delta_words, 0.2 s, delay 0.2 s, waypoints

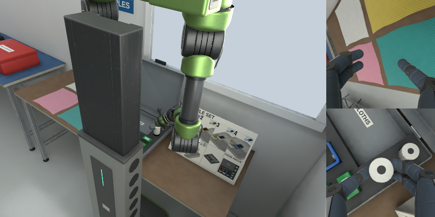R 42 885 1014, -21 85 49, 89 -4 46, 32, tips 0 -25 144, 12 25 146, -12 24 146. L -411 796 1236, -26 81 52, 40 59 -71, 60, tips 0 39 146, 12 -38 147, -12 -38 147. Base. Camera 982, 5 59 81, 100 -9 0

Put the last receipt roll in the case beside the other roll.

R down 17 away 1 tipaway 0 close 15t500514496i500486496m500487497 L right 0 tipaway 0 close 1t500500500i500500500m500500500 B500500500
